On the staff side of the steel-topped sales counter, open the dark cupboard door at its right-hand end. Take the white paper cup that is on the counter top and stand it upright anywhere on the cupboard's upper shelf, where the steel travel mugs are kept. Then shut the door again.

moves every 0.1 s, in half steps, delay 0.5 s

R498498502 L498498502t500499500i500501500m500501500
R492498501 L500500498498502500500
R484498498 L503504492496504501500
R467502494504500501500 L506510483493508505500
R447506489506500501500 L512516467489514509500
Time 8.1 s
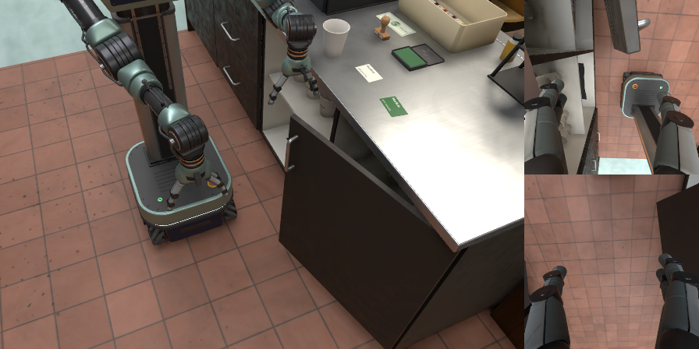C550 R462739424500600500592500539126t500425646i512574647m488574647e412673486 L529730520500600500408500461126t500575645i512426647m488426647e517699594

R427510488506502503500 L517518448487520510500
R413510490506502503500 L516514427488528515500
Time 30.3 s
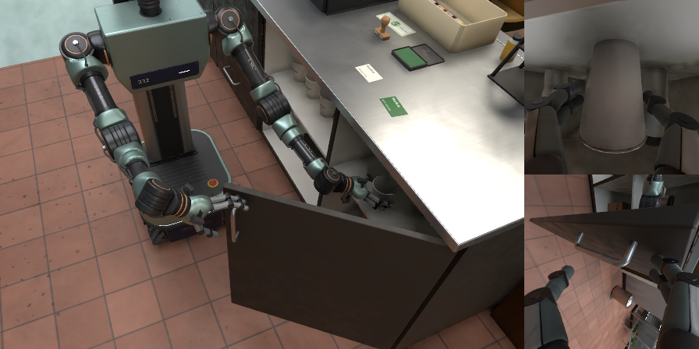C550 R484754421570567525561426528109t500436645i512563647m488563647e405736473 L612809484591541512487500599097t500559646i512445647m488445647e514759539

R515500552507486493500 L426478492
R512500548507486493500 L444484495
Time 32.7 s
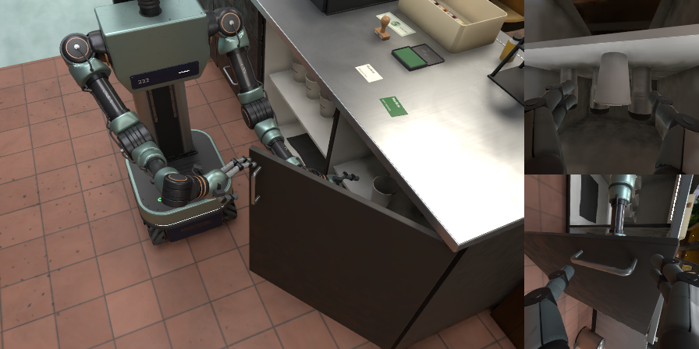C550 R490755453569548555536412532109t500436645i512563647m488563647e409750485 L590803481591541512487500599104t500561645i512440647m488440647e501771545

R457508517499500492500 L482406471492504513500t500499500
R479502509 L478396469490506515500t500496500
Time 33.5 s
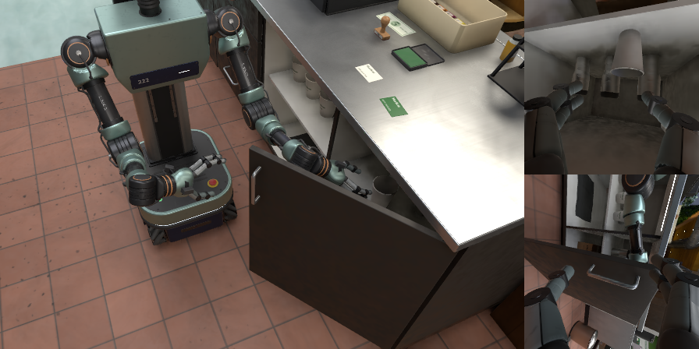C550 R469760459576539553525408532109t500436645i512563647m488563647e394768495 L584776472585553503491508599082t500551645i512452646m488451647e502767539

L455400460492506511500
L450410455492506511500m500499500
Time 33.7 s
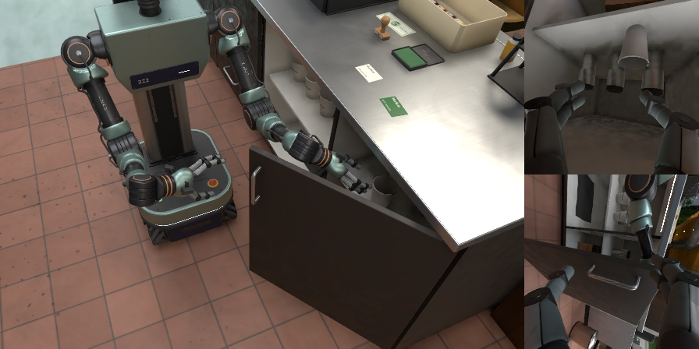C550 R469760459576539553525408532109t500436645i512563647m488563647e394768495 L581762467581559498494512599075t500547646i512456647m488455647e503763535

L442420448491506509500
L433432441491504509500
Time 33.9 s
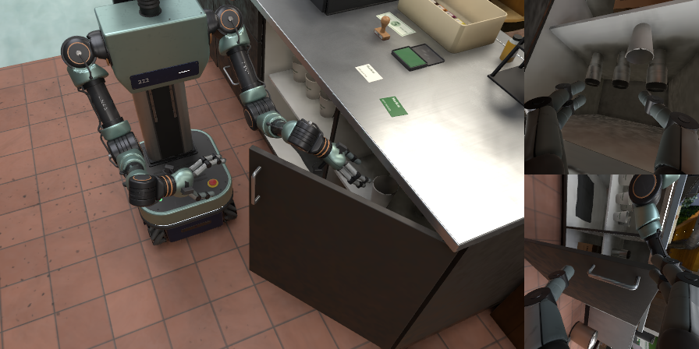C550 R469760459576539553525408532109t500436645i512563647m488563647e394768495 L578754464578562495495514599078t500549645i512453647m488453647e503758529

L428448434493504507500
L424462431493504505500
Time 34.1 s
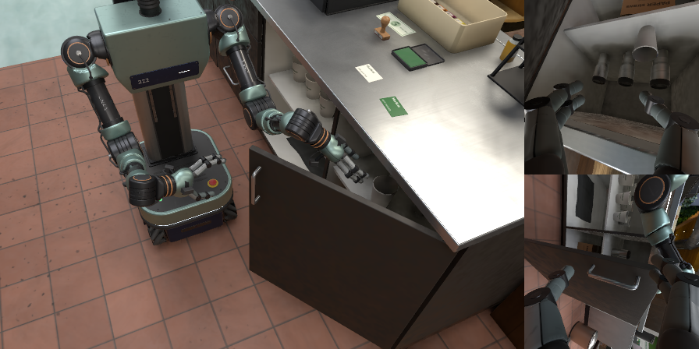C550 R469760459576539553525408532109t500436645i512563647m488563647e394768495 L573744460576565492497516599079t500549645i512452647m488453647e502752524

L424472433494504503500
L428480438494502503500
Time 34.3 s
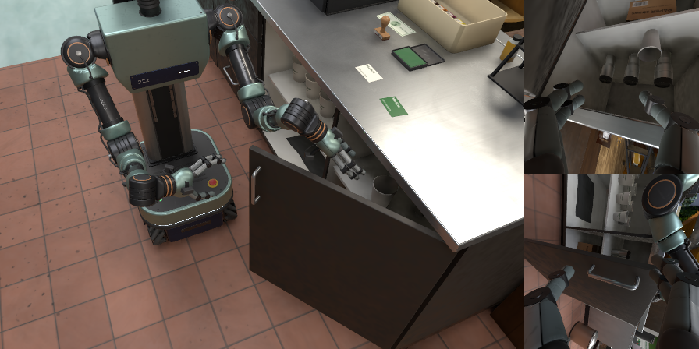C550 R469760459576539553525408532109t500436645i512563647m488563647e394768495 L567735454573567488498519598079t500549645i512452647m488453647e500745518

L431488442494502503500
L434498447494504501500
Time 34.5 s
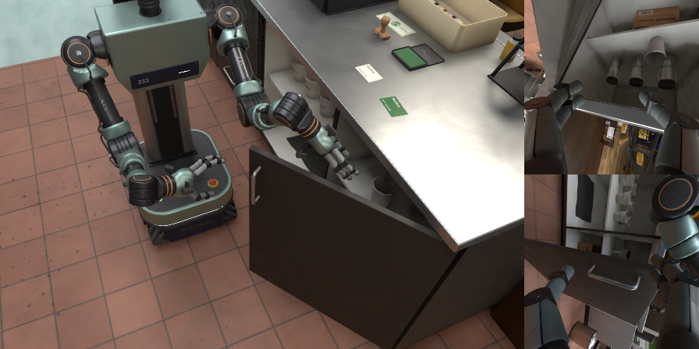C550 R469760459576539553525408532109t500436645i512563647m488563647e394768495 L559730446571569485499522598079t500549645i512452647m488452647e496739513

L436510453494504501500
L450526467494502501500
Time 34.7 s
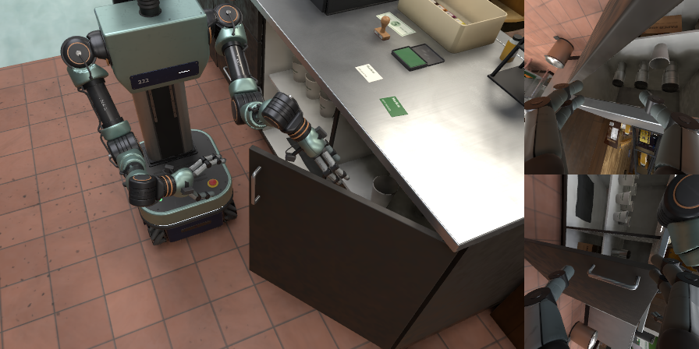C550 R469760459576539553525408532109t500436645i512563647m488563647e394768495 L549726437569570482500524597079t500549645i512452647m488452647e491734509

L470542484
L493548507
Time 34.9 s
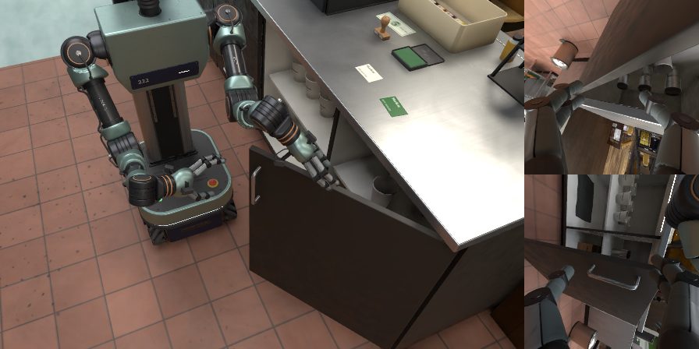C550 R469760459576539553525408532109t500436645i512563647m488563647e394768495 L544725432569570481500526597079t500549645i512452647m488452647e487729507

R500498502 L512538532500498500500
L525524554501498496500
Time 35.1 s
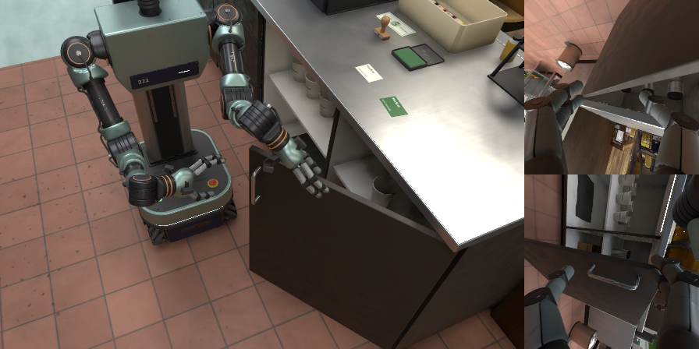C550 R469760459576539553525408532109t500436645i512563647m488563647e394768495 L537726427568570479501528596079t500549645i512452647m488452647e483727506

L535510569503496494500
L548510579505496495500t500505500
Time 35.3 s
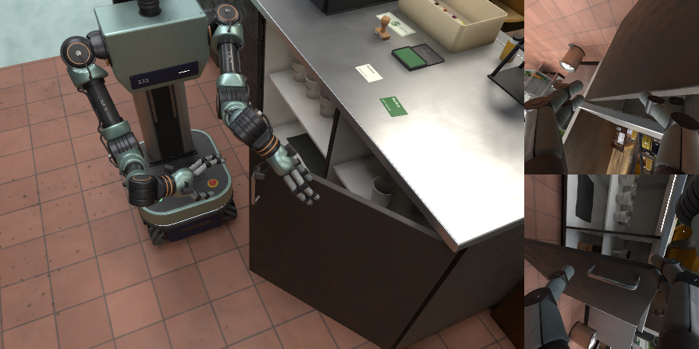C550 R469760459576539553525408532109t500436645i512563647m488563647e394768495 L533731425568570478501529596079t500549645i512452647m488452647e481728506

L558510580505496493500t500505500
R500498502 L564514579505496493500t500505500
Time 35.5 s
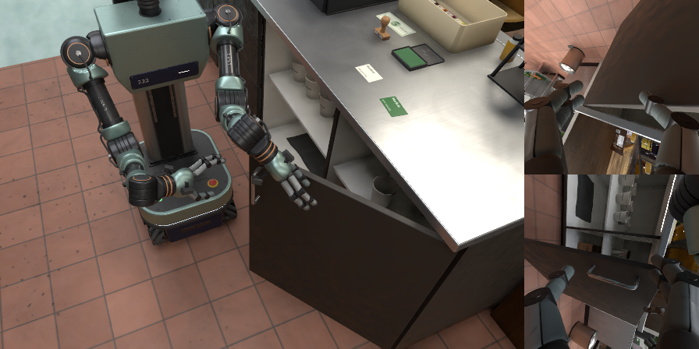C550 R469760459576539553525408532109t500436645i512563647m488563647e394768495 L535736428568570478501530596076t500546645i512452647m488452647e480734508

L566514577505496495500
L567512575504498497500
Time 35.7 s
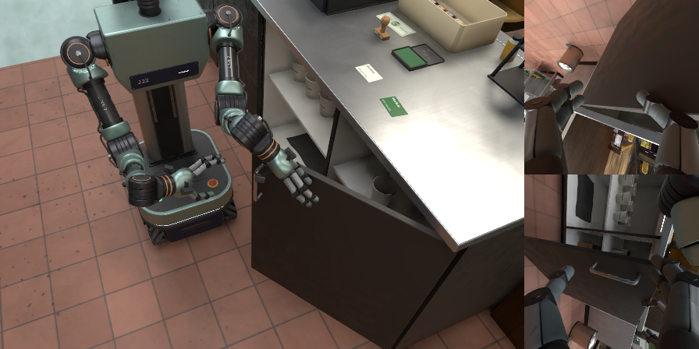C550 R469760459576539553525408532109t500436645i512563647m488563647e394768495 L537737434570569479500529596076t500545645i512452647m488452647e480740510

L567512575505498495500t500501500
L565514573t500499500
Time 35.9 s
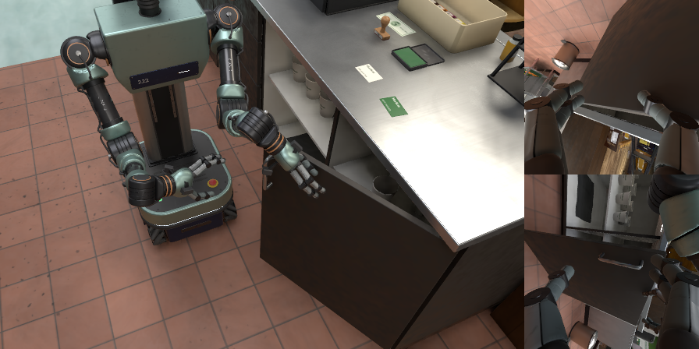C550 R469760459576539553525408532109t500436645i512563647m488563647e394768495 L545739445572567482500527596078t500548645i512452647m488452647e482746514

L561512569503498496500
L552510561503498496500t500499500
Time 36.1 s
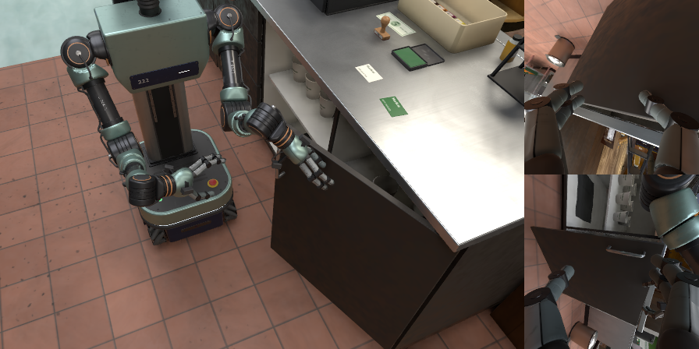C550 R469760459576539553525408532109t500436645i512563647m488563647e394768495 L551740451573566483499526597081t500550645i512452647m488452647e486752518

L539508552504498497500
L528506544
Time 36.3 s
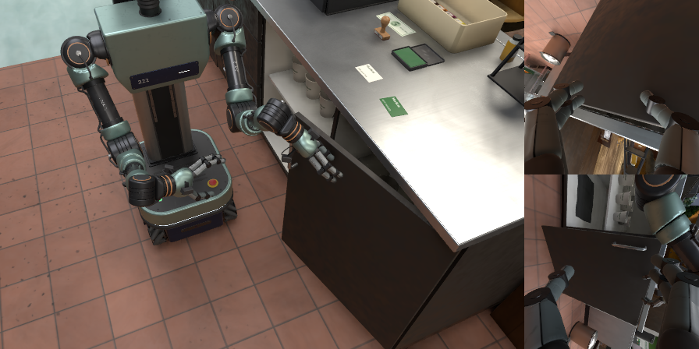C550 R469760459576539553525408532109t500436645i512563647m488563647e394768495 L558741459574565484499524597081t500550645i512452647m488452647e492756523

L520506535502498498500
L512506528
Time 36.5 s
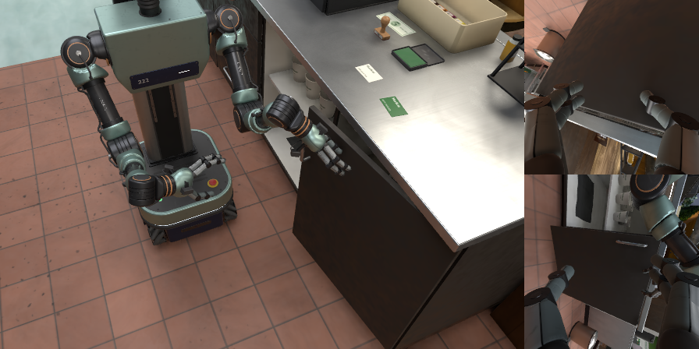C550 R469760459576539553525408532109t500436645i512563647m488563647e394768495 L566743468575564486499523597080t500550645i512452647m488452647e498759528

L509504523500498498500
L507502521
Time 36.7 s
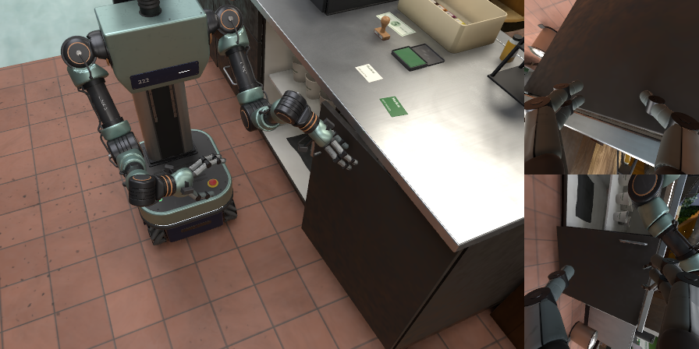C550 R469760459576539553525408532109t500436645i512563647m488563647e394768495 L569744472576564487499522598080t500550645i512452647m488452647e502762533

L510502519502500498500
L502500514
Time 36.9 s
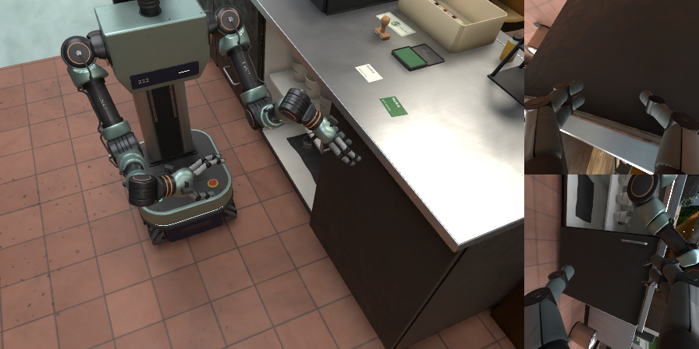C550 R469760459576539553525408532109t500436645i512563647m488563647e394768495 L572745476576563488498521598080t500550645i512452647m488452647e505763536

L495500505
L477500493
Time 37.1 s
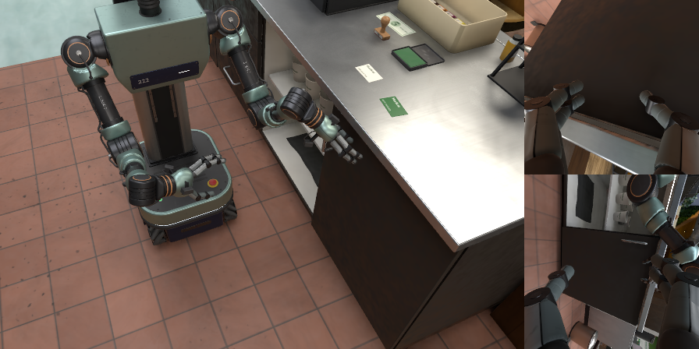C550 R469760459576539553525408532109t500436645i512563647m488563647e394768495 L573746478577563488498521598080t500550645i512452647m488452647e507764538

L454498482t500503500
L437496475t500501500
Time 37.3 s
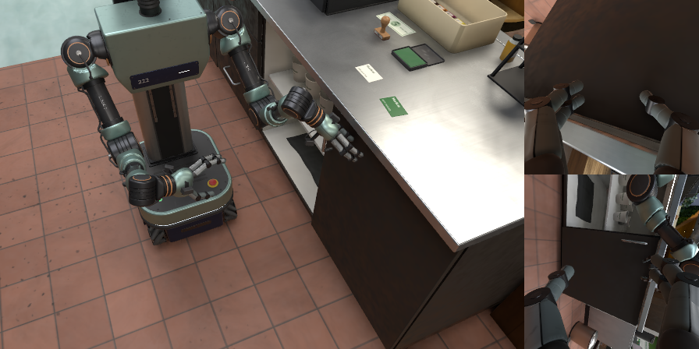C550 R469760459576539553525408532109t500436645i512563647m488563647e394768495 L573746480577563488498521598078t500547645i512452647m488452647e508765540

L433496473
L444498478
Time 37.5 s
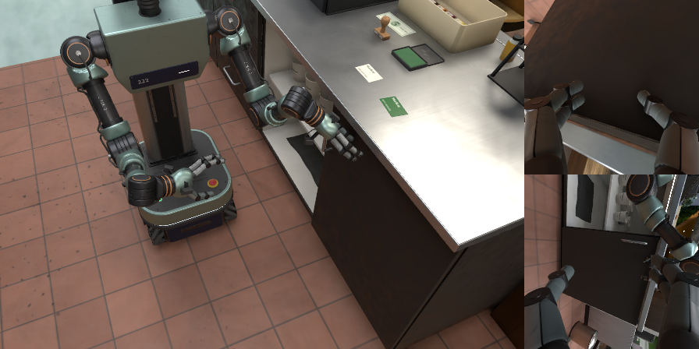C550 R469760459576539553525408532109t500436645i512563647m488563647e394768495 L573746480577562489498520598079t500548645i512452647m488452647e507765540

R500498502 L462498485
L481498493
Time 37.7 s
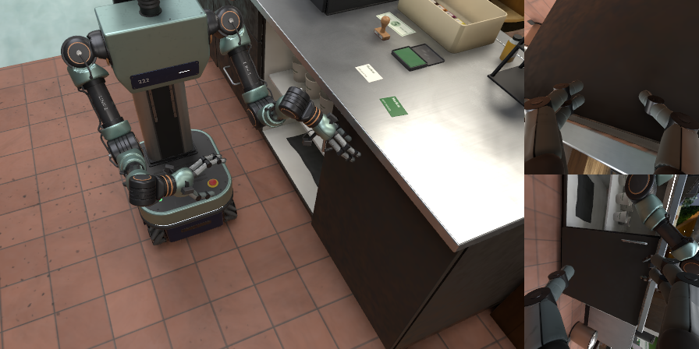C550 R469760459575539553525408532109t500436645i512563647m488563647e395768495 L567746478577562489498520598080t500549645i512452647m488452647e502766538

L492498499
hold
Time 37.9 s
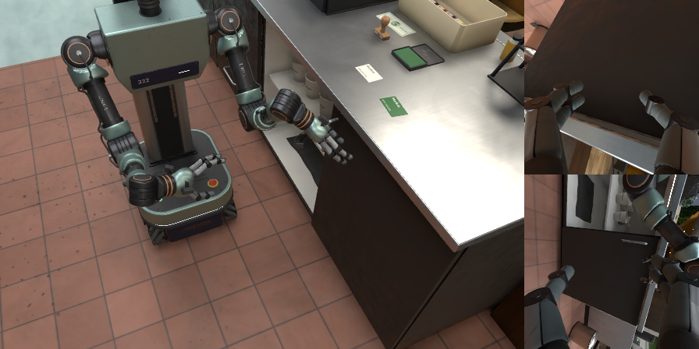C550 R469760459576539553525408532109t500436645i512563647m488563647e394768495 L562746476577562489498520598080t500549645i512452647m488452647e494766534

hold
hold
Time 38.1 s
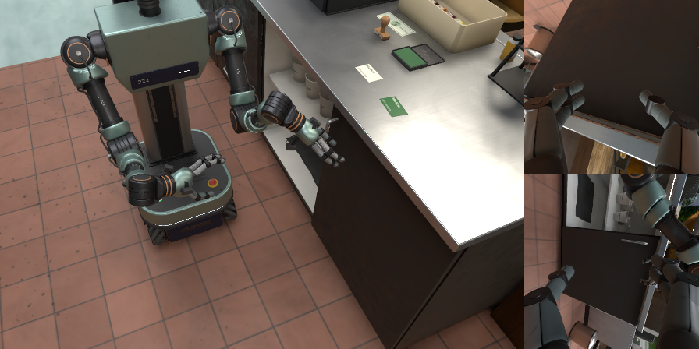C550 R469760459576539553525408532109t500436645i512563647m488563647e394768495 L557746474577562489498520598080t500549645i512452647m488452647e489766532

hold
L500500502
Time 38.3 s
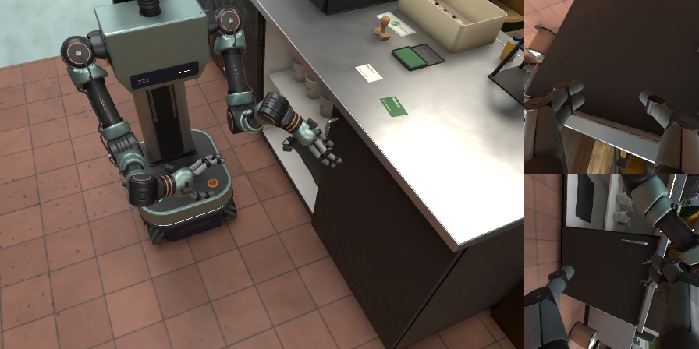C550 R469760459576539553525408532109t500436645i512563647m488563647e394768495 L557746474577562489498520598080t500549645i512452647m488452647e488766531

hold
hold
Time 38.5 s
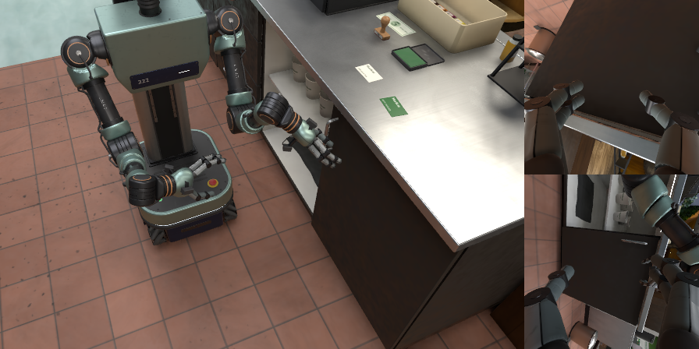C550 R469760459576539553525408532109t500436645i512563647m488563647e394768495 L557746474577562489498520598080t500549645i512452647m488452647e488766531

hold
hold
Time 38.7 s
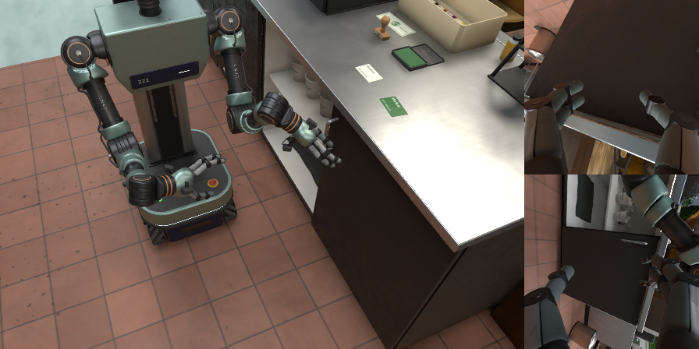C550 R469760459576539553525408532109t500436645i512563647m488563647e394768495 L557746474577562489498520598080t500549645i512452647m488452647e488766531

hold
hold
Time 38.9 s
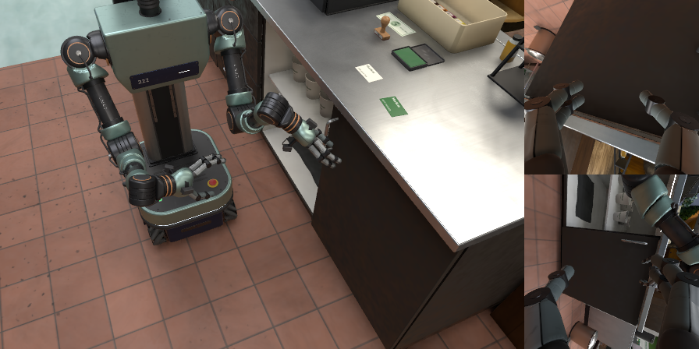C550 R469760459576539553525408532109t500436645i512563647m488563647e394768495 L557747474577562489498520598080t500549645i512452647m488452647e488766532

hold
hold
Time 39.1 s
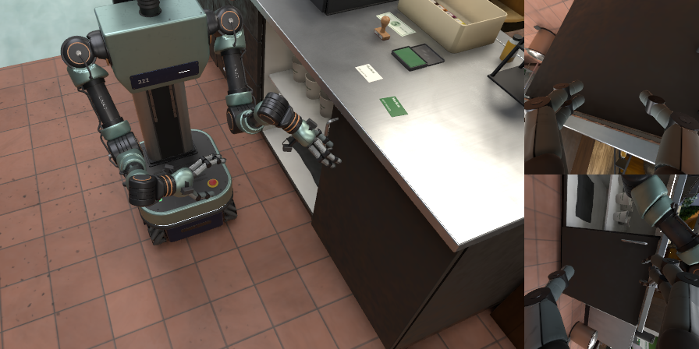C550 R469760459576539553525408532109t500436645i512563647m488563647e394768495 L557747474577562489498520598080t500549645i512452647m488452647e488766532

hold
hold
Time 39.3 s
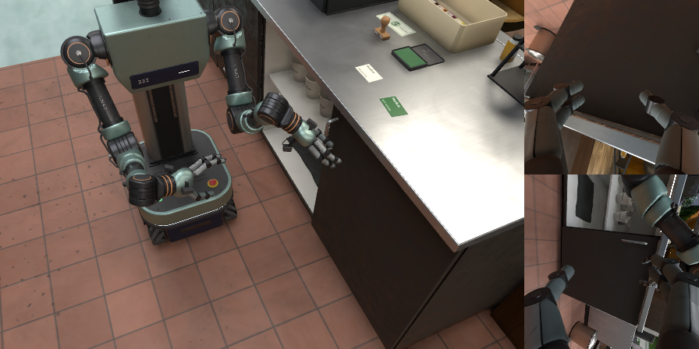C550 R469760459576539553525408532109t500436645i512563647m488563647e394768495 L557747474577562489498520598080t500549645i512452647m488452647e488766532

hold
hold
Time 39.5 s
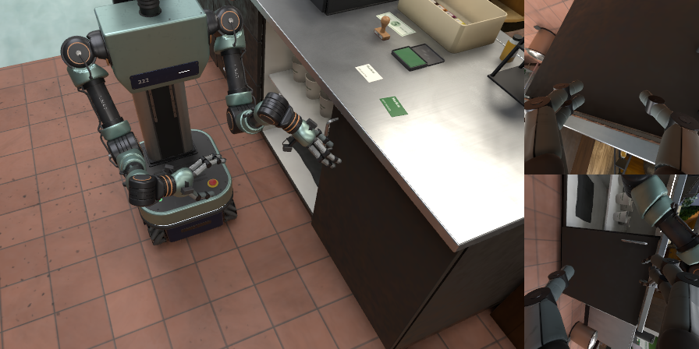C550 R469760459576539553525408532109t500436645i512563647m488563647e394768495 L557747474577562489498520598080t500549645i512452647m488452647e488766532

hold
hold
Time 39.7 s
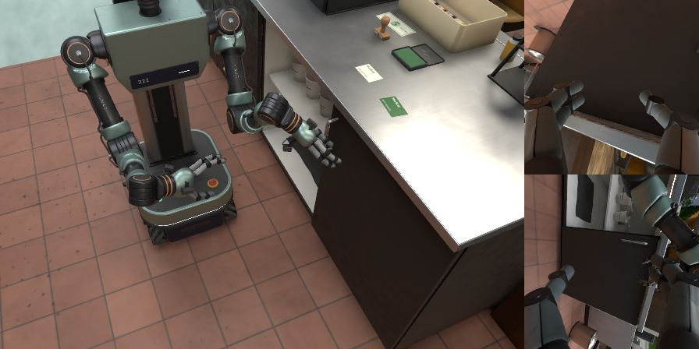C550 R469760459576539553525408532109t500436645i512563647m488563647e394768495 L557747474577562489498520598080t500549645i512452647m488452647e488766532

hold
hold
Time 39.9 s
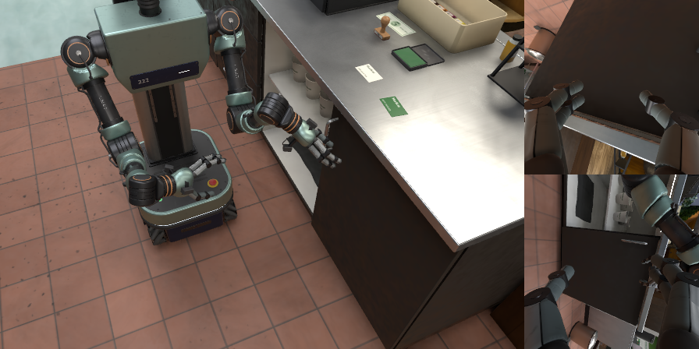C550 R469760459576539553525408532109t500436645i512563647m488563647e394768495 L557747474577562489498520598080t500549645i512452647m488452647e488766531

hold
hold
